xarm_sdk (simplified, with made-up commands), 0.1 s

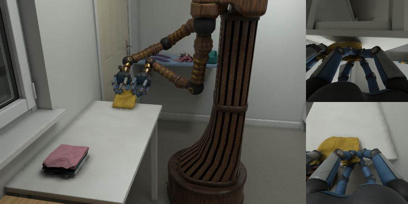R 645 75 865, 4 79 -61, 69 -46 -56, 4, tips 0 -15 179, 12 -1 175, 0 9 176, -14 4 178. L 516 76 864, 20 77 -60, -71 -31 -63, 8, tips 0 13 176, 14 2 177, -2 -14 178, -12 0 177. Base. Camera 80 1759 1521, 17 -91 -38, -98 -18 -1
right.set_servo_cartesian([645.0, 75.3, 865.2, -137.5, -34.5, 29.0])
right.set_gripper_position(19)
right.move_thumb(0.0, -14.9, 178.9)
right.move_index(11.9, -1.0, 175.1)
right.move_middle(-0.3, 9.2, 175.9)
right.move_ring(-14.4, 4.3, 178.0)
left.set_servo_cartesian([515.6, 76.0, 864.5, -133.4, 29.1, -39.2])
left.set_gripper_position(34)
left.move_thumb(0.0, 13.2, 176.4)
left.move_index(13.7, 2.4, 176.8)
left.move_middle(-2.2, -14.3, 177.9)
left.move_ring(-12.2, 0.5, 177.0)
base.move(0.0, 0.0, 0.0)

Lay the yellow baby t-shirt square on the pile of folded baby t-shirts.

right.set_servo_cartesian([644.6, 86.0, 880.5, -144.6, -31.0, 32.7])
right.set_gripper_position(0)
right.move_thumb(0.0, -0.2, 170.4)
right.move_index(-1.1, 0.1, 167.1)
right.move_middle(-0.3, -5.7, 166.8)
right.move_ring(5.2, 0.0, 166.2)
left.set_servo_cartesian([515.9, 86.8, 880.5, -139.0, 25.1, -41.7])
left.set_gripper_position(0)
left.move_thumb(0.0, 4.3, 171.2)
left.move_index(-2.4, -0.4, 166.5)
left.move_middle(-0.4, 5.5, 165.8)
left.move_ring(5.2, 0.3, 166.8)
base.move(0.0, -0.1, 0.0)
